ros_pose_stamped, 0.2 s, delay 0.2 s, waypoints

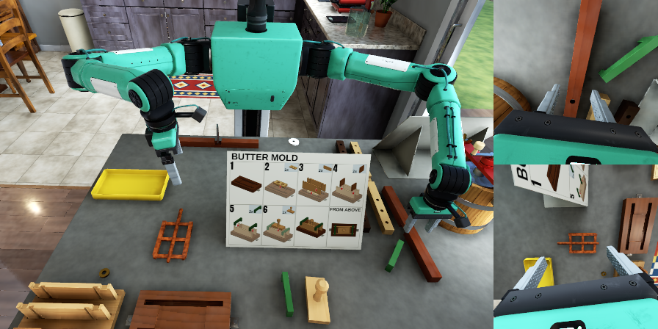R 623 -210 296, -1 12 -99, 99 15 1, 110. L 637 506 63, 0 1 -100, 1 -100 -1, 56. Base. Camera 1186 -42 787, -76 1 -65, 0 100 2
right_pose: {position: {x: 0.6227, y: -0.2103, z: 0.2964}, orientation: {x: -0.651, y: -0.756, z: -0.043, w: 0.045}}
right_gripper: {position: 0.1100}
left_pose: {position: {x: 0.6373, y: 0.5060, z: 0.0628}, orientation: {x: -1.000, y: -0.005, z: -0.001, w: 0.005}}
left_gripper: {position: 0.0562}
base: {forward: 0.0000, left: 0.0000, turn_left: 0.000}

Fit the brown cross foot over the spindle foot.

right_pose: {position: {x: 0.6230, y: -0.2098, z: 0.2962}, orientation: {x: -0.647, y: -0.760, z: -0.041, w: 0.042}}
left_pose: {position: {x: 0.6393, y: 0.5060, z: 0.0248}, orientation: {x: -1.000, y: -0.009, z: 0.001, w: 0.003}}
base: {forward: 0.0001, left: 0.0000, turn_left: 0.000}
